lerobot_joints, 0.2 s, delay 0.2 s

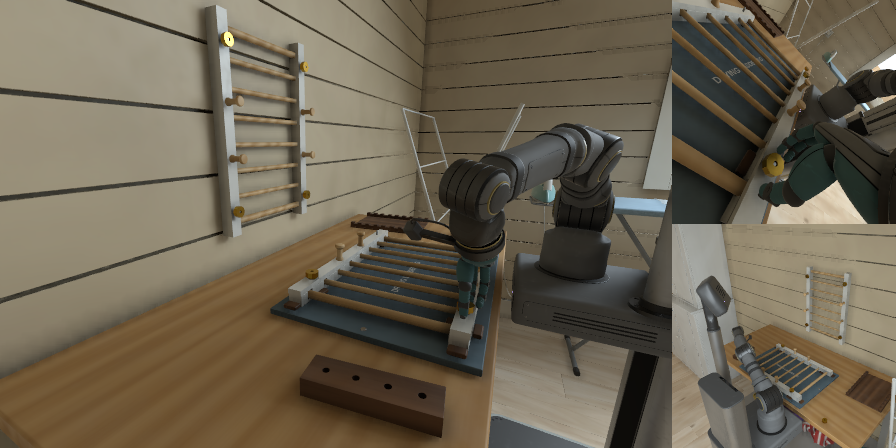R joints -81 55 -26 50 11 109 160, 244 413 59, 0 7 -100, -17 -98 -7, 42, tips 14 12 104, 20 66 105, 5 65 105. Torso joints 493. Base. Camera 207 930 309, 46 -85 -24, -88 -47 0
{"j1.pos": -81.5, "j2.pos": 55.5, "j3.pos": -26.4, "j4.pos": 50.3, "j5.pos": 11.3, "j6.pos": 109.5, "j7.pos": 159.8, "grip.pos": 52, "thumb_x.pos": 13.5, "thumb_y.pos": 11.5, "thumb_z.pos": 104.5, "index_x.pos": 19.9, "index_y.pos": 66.4, "index_z.pos": 105.3, "middle_x.pos": 4.7, "middle_y.pos": 65.3, "middle_z.pos": 105.1, "t1.pos": 493.5, "forward.pos": 0.0, "left.pos": 0.0, "turn_left.pos": 0.0}

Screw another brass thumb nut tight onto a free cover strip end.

{"j1.pos": -81.1, "j2.pos": 54.0, "j3.pos": -26.8, "j4.pos": 49.7, "j5.pos": 10.8, "j6.pos": 111.2, "j7.pos": 159.6, "grip.pos": 49, "thumb_x.pos": 12.8, "thumb_y.pos": 13.2, "thumb_z.pos": 104.4, "index_x.pos": 19.7, "index_y.pos": 65.6, "index_z.pos": 105.3, "middle_x.pos": 5.7, "middle_y.pos": 65.6, "middle_z.pos": 105.0, "t1.pos": 493.5, "forward.pos": -0.1, "left.pos": -0.1, "turn_left.pos": 0.0}
